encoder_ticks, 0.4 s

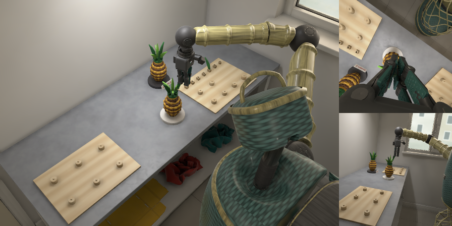R joints 125 57 70 114 -69 -91 -146, 642 -269 1043, 0 0 -100, -34 94 0, 4. Torso joints 532. Base. Camera -132 499 1997, 51 -45 -73, -66 -75 -1
3471,2694,2842,3346,1262,1009,390,4,532,0,0,2048

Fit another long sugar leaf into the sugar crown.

3467,2691,2838,3340,1259,1015,393,1,532,0,0,2048
